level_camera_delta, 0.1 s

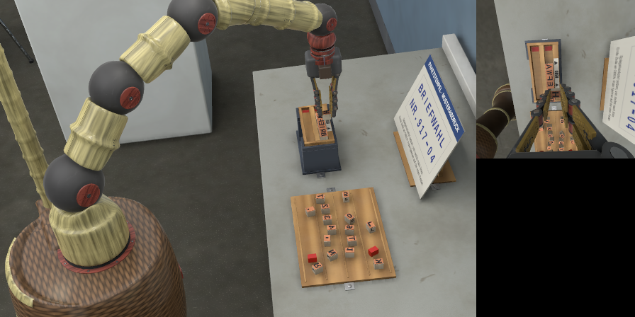R 90 1211 1612, 0 100 -1, 100 0 3, 21. Camera 1385, -8 64 76, 99 13 0

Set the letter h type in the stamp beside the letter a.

R489503548501500500493
